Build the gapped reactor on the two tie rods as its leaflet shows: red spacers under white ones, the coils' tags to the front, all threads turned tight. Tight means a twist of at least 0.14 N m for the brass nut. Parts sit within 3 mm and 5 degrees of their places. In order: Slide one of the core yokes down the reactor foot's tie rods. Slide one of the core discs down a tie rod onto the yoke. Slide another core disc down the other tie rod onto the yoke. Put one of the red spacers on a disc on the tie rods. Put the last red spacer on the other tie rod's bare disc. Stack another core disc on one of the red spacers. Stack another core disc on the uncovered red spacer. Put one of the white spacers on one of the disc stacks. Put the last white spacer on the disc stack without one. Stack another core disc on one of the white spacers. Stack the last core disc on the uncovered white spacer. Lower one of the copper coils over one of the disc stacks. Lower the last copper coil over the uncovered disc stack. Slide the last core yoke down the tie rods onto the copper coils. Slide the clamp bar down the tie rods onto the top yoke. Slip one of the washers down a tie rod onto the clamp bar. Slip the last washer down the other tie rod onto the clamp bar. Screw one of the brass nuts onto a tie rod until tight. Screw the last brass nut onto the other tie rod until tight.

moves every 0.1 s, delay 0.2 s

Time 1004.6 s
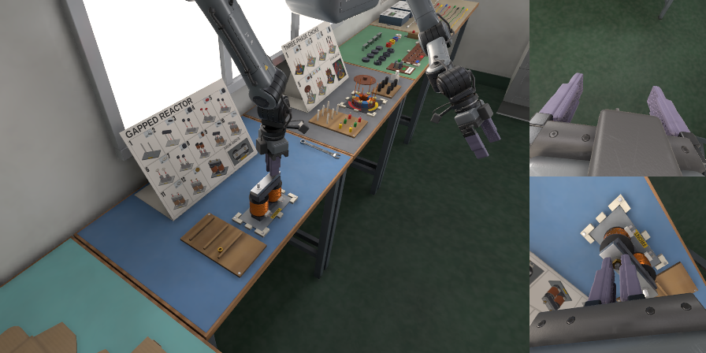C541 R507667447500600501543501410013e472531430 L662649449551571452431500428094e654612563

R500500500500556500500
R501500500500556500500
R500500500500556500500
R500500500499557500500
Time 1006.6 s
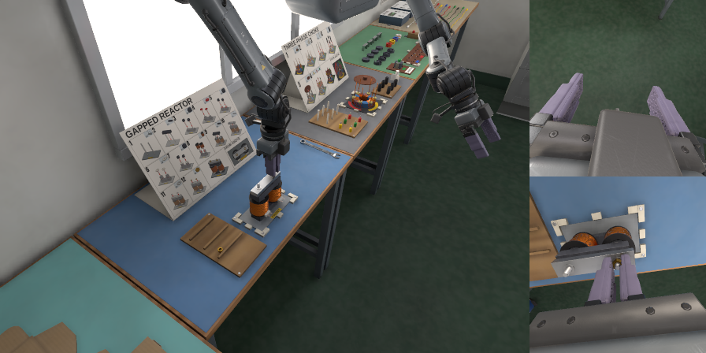C541 R507667447500600500556500583013e468532433 L662649449551571452431501428094e654612563

R500500500500553500510
R500500500500532500507
hold
R500500500500501500500
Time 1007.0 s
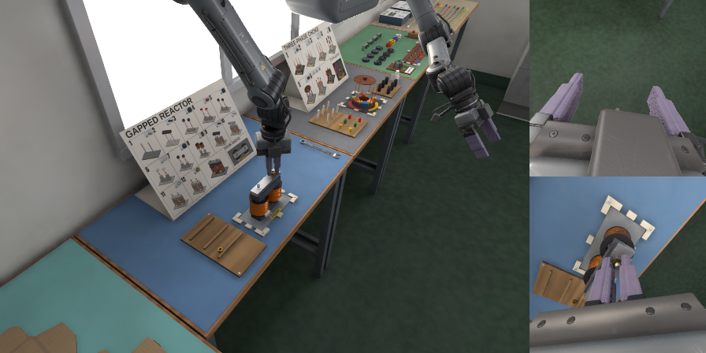C541 R507667447500600500599500511013e467533433 L662649449551571452431501428094e654612563

R500500500500496500500
R500500500500476500500
R500500500500454500500
R500500500500445500500
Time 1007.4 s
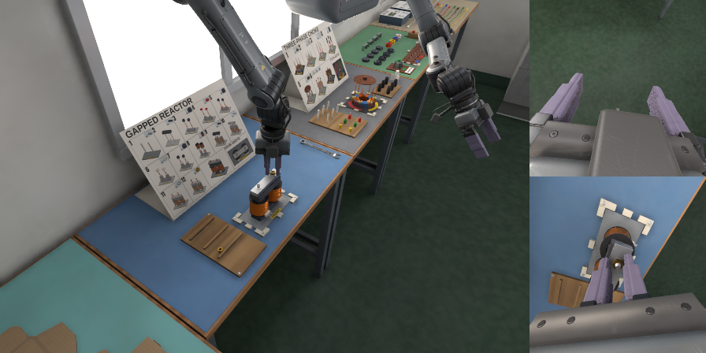C541 R507667447500600500600500495020e467533433 L662649449551571452431501428094e654612563

R500500500500444500500
R500500500500444500500
R500500500500443500500
R500500500500443500500
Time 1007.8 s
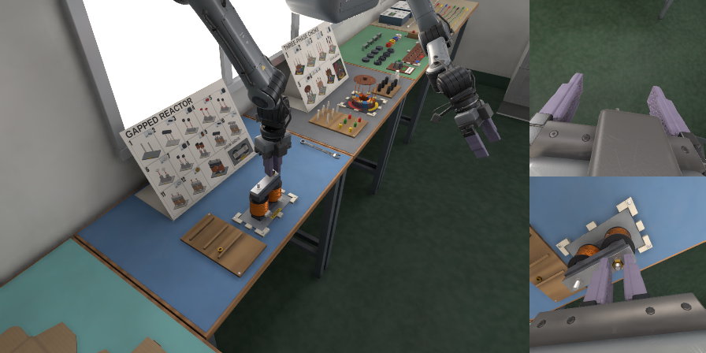C541 R507667447500600501575500566020e468533433 L662649449551571452431501428094e654612563

R500500500500444499500
R500500500500444499500
R500500500500443500500
R500500500499443500500
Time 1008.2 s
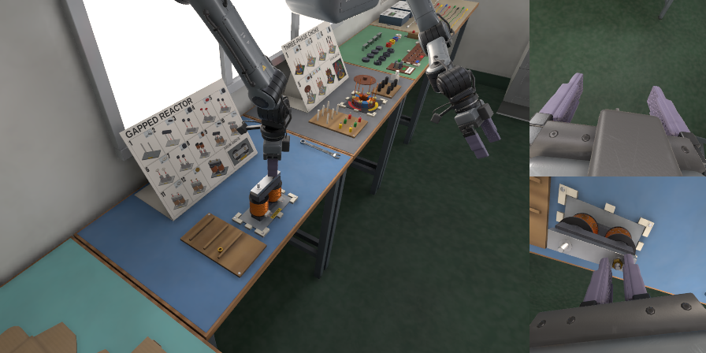C541 R507667447500600501497499600020e468532433 L662649449551571452431501428094e654612563

R500500500500444500500
R500500500500444500500
R500500500500444499500
R500500500500444500500
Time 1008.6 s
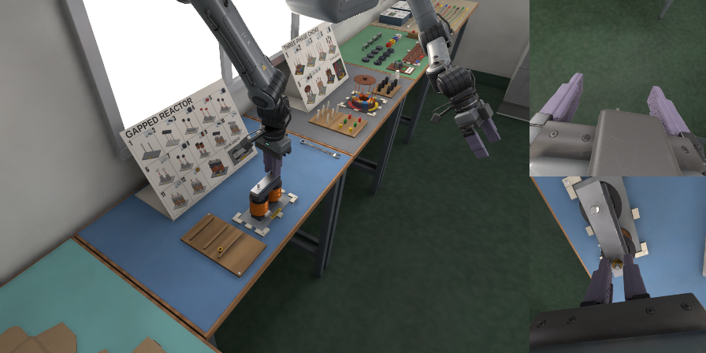C541 R507667447500600500429500570020e469532432 L662649449551571452431501428094e654612563

R500500500499443500500
R501500500500443499500
R500500500500444500500
R499500500500444500500
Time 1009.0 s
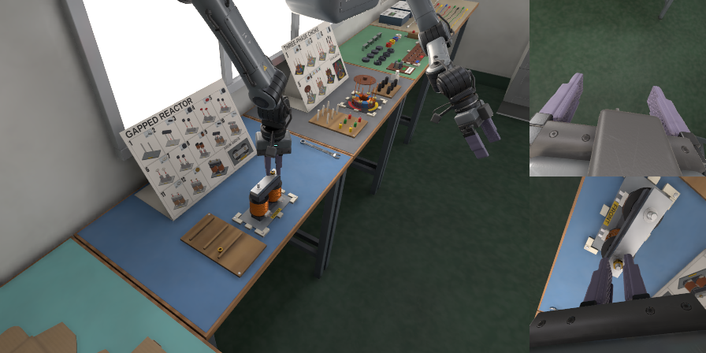C541 R507667447500600500402500480020e470532431 L662649449551571452431501428094e654612563

R500500500500444500500e505497496
R500500500500443500500
R500500500500443499500
R500500500500444499500
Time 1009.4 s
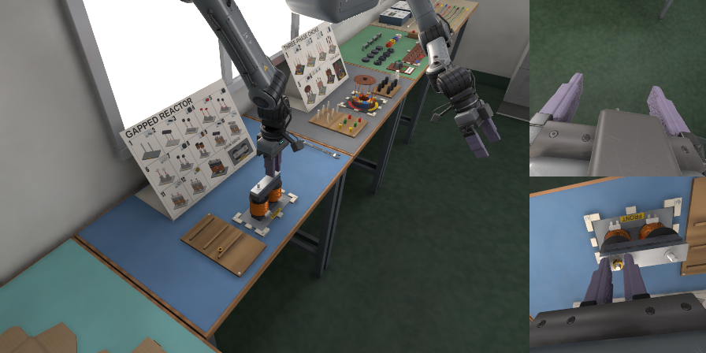C541 R507667447500600500452500412020e471531430 L662649449551571452431501428094e654612563

R500500500500448500490
R500500500500468500500
R500500500500489500500
hold
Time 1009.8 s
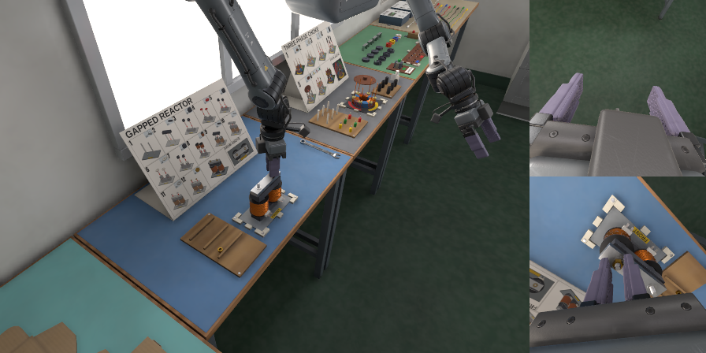C541 R507667447500600500526500403020e472531430 L662649449551571452431501428094e654612563

hold
hold
hold
hold
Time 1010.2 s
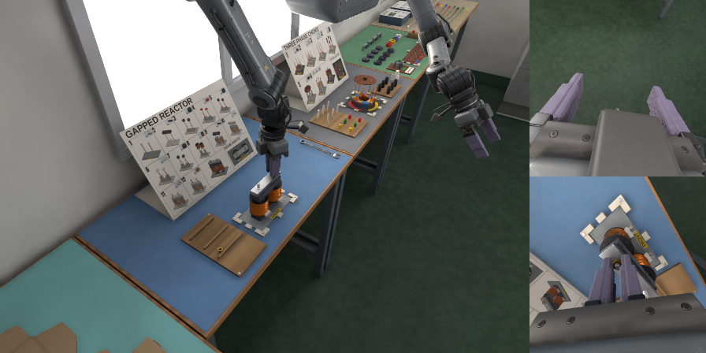C541 R507667447500600500544500410013e473531430 L662649449551571452431501428094e654612563

R500500500500524500500
R500500500500549500500
R500500500500556500500
R500500500500556500500
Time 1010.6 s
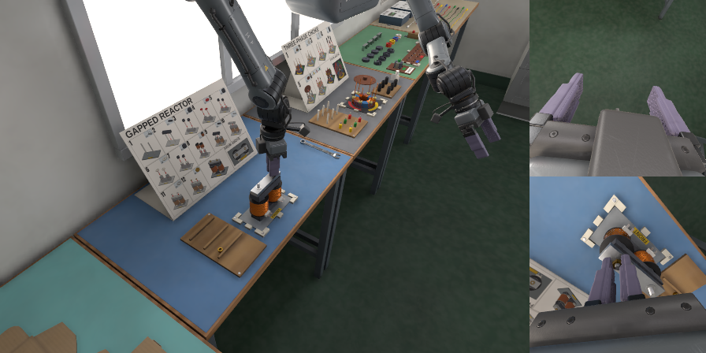C541 R507667447500600500529500404013e472531430 L662649449551571452431501428094e654612563

R500500500500556500500
R500500500500556500500
R500500500500557500500
R500500500500557500500
